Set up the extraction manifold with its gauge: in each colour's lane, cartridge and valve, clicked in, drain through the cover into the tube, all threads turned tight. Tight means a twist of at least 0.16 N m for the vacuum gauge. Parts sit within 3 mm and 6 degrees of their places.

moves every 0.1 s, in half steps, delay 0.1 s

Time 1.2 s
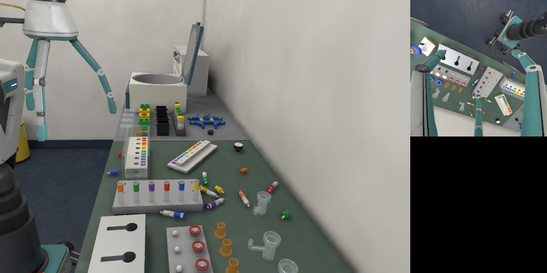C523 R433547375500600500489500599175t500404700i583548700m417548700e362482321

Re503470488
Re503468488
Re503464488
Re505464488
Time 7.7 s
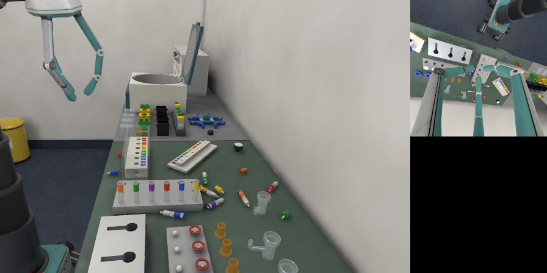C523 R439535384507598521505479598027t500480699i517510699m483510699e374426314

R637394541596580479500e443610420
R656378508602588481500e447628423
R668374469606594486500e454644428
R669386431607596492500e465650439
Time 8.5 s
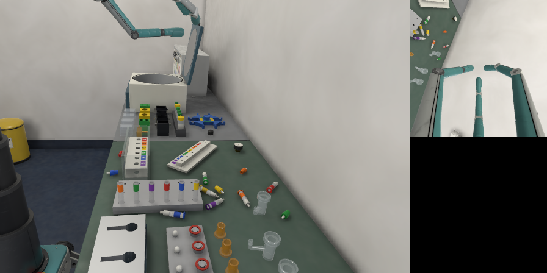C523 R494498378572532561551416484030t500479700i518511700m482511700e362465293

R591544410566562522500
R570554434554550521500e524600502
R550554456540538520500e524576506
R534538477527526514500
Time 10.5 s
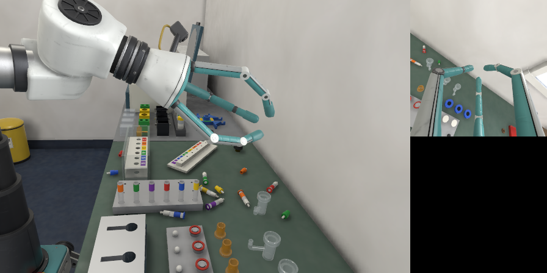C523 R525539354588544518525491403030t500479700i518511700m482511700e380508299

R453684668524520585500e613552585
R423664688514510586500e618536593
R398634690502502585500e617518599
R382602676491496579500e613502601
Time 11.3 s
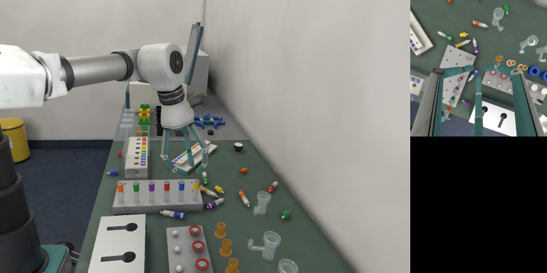C523 R494591408521597512506512401030t500479700i518511700m482511700e417518331

R434500538481490528500e542480550
R460498522486494517500
R479498510493496509500
R492496503
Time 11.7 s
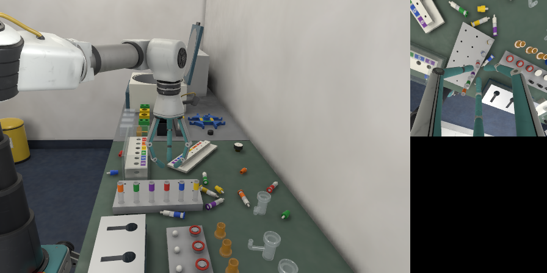C523 R480593415502600501511501401030t500479700i518511700m482511700e425514340

hold
hold
hold
R498518502
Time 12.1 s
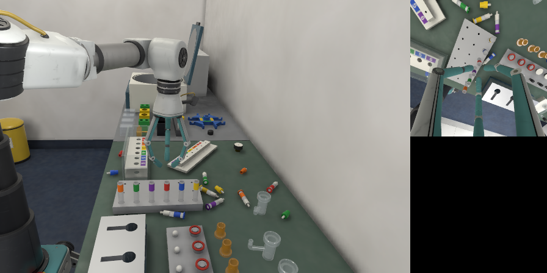C523 R479592415500600500511500401030t500479700i518511700m482511700e426514341

R498540502
R498554502
R498550502
R498534502
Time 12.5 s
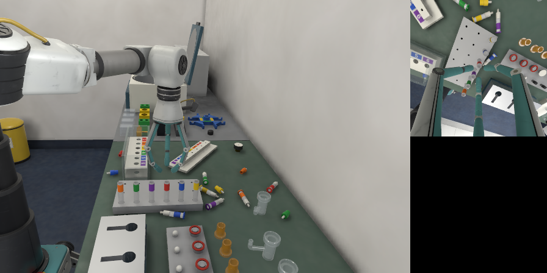C523 R479598415500600500511500401030t500479700i518511700m482511700e425517342

hold
hold
hold
hold
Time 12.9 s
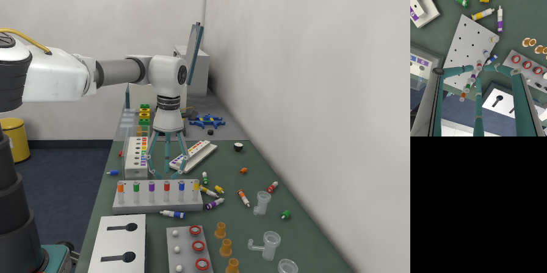C523 R479602415500600500511500401030t500479700i518511700m482511700e425519342

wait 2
R498512502
R500526502
R500538502
R500536502
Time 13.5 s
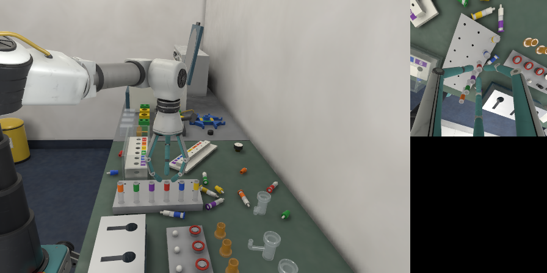C523 R479605415500600500511500401030t500479700i518511700m482511700e424520343

R498524500
hold
hold
R498498502t500503500i498498500m502498500
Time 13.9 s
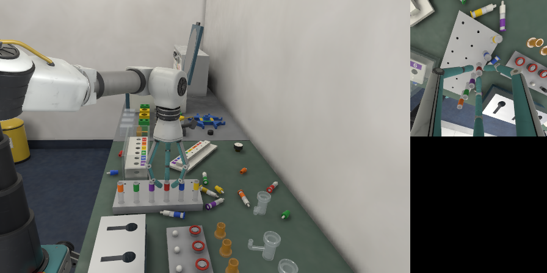C523 R480610415500600500511500401030t500479700i518511700m482511700e424522344

Rt500509500i493495500m507495500
Rt500501500i498499500m502499500
Rt500507498i490495497m510495497
Rt500503500i498499500m502499500
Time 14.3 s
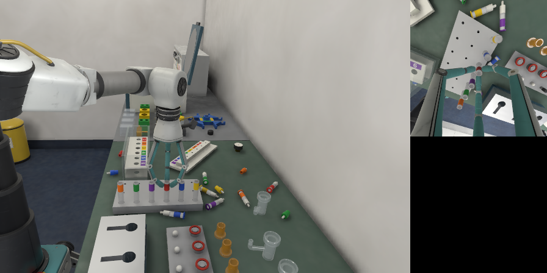C523 R480610415500600500511500401020t500484699i514508699m486508699e424522344

Ri497498501m503498501
Rt500503499i495497498m505496498
Rt500512495i483490492m517490492
Rt500520491i474485486m527485486
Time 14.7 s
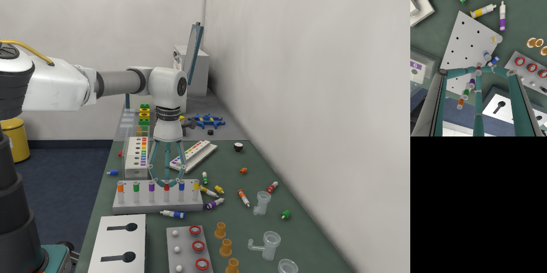C523 R480610415500600500511500401013t500487700i511506700m489506700e424522344

Rt500521491i474485487
Ri475486488m526484487
Rt500518493
Rt500515494i479488490m521485489
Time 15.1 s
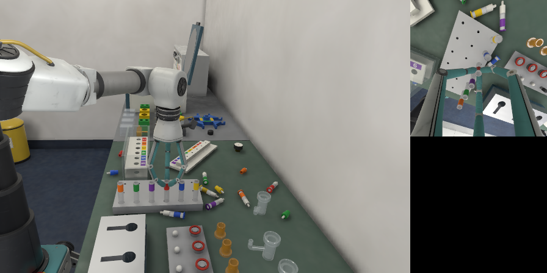C523 R480610415500600500511500401009t500489698i509505698m491507698e424522344

Rt500511496i483491493m517487492
hold
Rt500512496
R498494502
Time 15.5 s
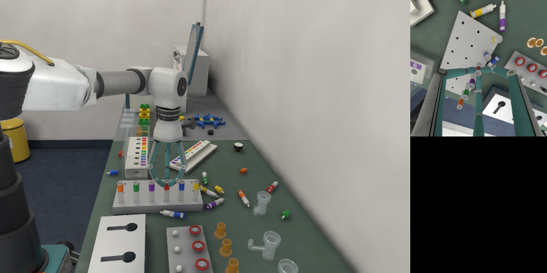C523 R480610415500600500511500401010t500488698i509505698m490506698e424522344

R498476502e505484494
R498450502
R498416502
R498388504
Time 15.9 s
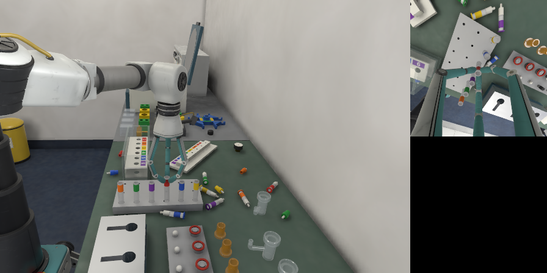C523 R480605415500600500511500401010t500488698i509505698m490506698e424520343

R495366510500494500500
R490356519500482500500e521436494
R478366540500460500500
R468388561498438500500
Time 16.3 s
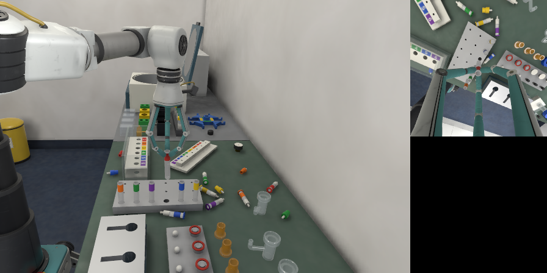C523 R479582417501600500518500402010t500488698i509505698m490506698e427512341

R458422587498414500500
R451452602498398500500
R448476610498388502500
R444490611500384502500e530488569
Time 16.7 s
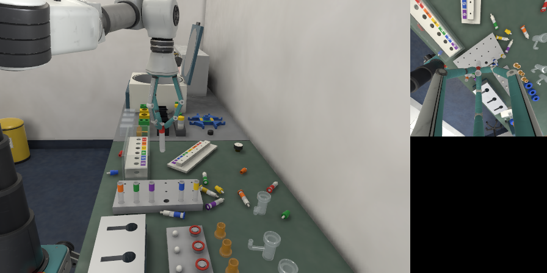C523 R472570432501600500564499423010t500488698i509505698m490506698e432505348

R443496613500382502500i483492493m517487491
R443498613500382500500t500515495i480491492m520486490
R443500613500382500500t500517494i477489490m523484488
R445498614500384500500t500519493i475487488m526483486
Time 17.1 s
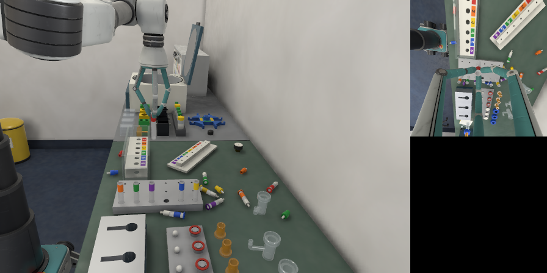C523 R463569451500600500599499483010t500488698i508506698m490506698e438503361

R445498614500384500500e518486590
R443498613500382500500
R443498613500382498500
R443496613500382498500
